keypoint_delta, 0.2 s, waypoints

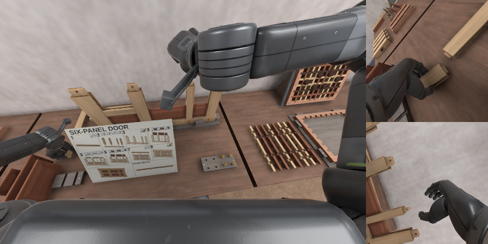R 10 204 347, 17 77 62, -65 -39 66, 50, tips 15 15 124, 21 79 125, 4 80 125, -12 80 121, -28 81 109. L -619 650 255, 13 99 -1, 99 -13 -9, 31, tips 16 -24 124, 20 -70 125, 4 -69 125, -13 -69 122, -27 -68 109. Base. Head 0 55. Camera 672, 0 82 57, 100 0 0

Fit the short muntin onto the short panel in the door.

R479476534485514479496521480t500500500i500499500m500499500r500499500l500499500 L500473501485503500514499497t501479494i500512497m500505498r501505499l500499500 B500500500
